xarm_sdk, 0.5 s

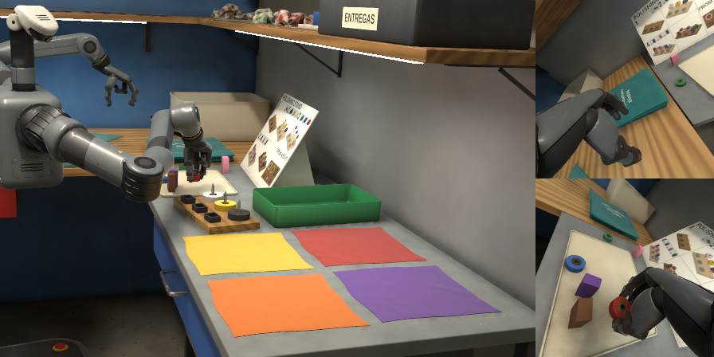R 520 -89 52, 0 0 -100, 71 70 0, 32, tips 17 21 123, 26 71 125, 6 67 124, -14 43 57. L 421 398 208, 1 0 -100, -100 -5 -1, 65, tips 17 -6 124, 27 -87 124, 6 -88 124, -13 -40 67. Base. Camera -193 -1966 549, 44 86 -24, 89 -44 5
right.set_servo_cartesian([519.6, -88.5, 52.4, 180.0, 0.2, 134.8])
right.set_gripper_position(282)
right.move_thumb(17.2, 20.7, 123.3)
right.move_index(25.7, 71.0, 124.8)
right.move_middle(5.6, 67.0, 124.4)
right.move_ring(-13.5, 42.7, 56.6)
left.set_servo_cartesian([420.6, 398.0, 207.6, -179.5, 0.1, -87.2])
left.set_gripper_position(572)
left.move_thumb(17.2, -6.2, 123.5)
left.move_index(27.2, -86.9, 124.5)
left.move_middle(5.6, -87.6, 124.5)
left.move_ring(-13.1, -40.3, 66.9)
base.move(0.0, 0.0, 0.0)

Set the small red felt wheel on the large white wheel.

right.set_servo_cartesian([516.3, -146.4, 119.3, 180.0, 0.0, 129.4])
right.set_gripper_position(150)
right.move_thumb(18.4, 31.7, 121.3)
right.move_index(24.7, 64.3, 123.5)
right.move_middle(5.6, 62.9, 122.6)
right.move_ring(-13.4, 42.7, 56.5)
left.set_servo_cartesian([420.5, 398.0, 207.7, -179.5, 0.1, -87.2])
left.set_gripper_position(567)
left.move_thumb(17.1, -6.3, 123.5)
left.move_index(27.6, -87.0, 124.5)
left.move_middle(5.6, -87.8, 124.5)
left.move_ring(-13.2, -39.9, 66.8)
